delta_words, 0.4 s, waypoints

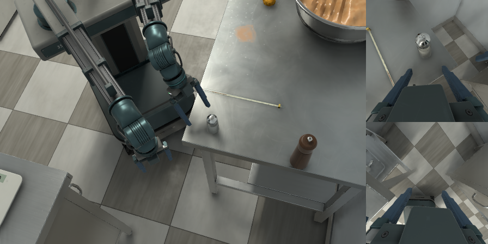R -221 1088 383, 0 100 0, -91 0 -41, 80. L -84 1056 540, 35 87 -35, -70 0 -71, 80. Camera 1093, -11 90 43, 99 12 0

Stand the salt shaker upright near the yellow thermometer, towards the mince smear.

R right 0 L right 35 up 1 near 33
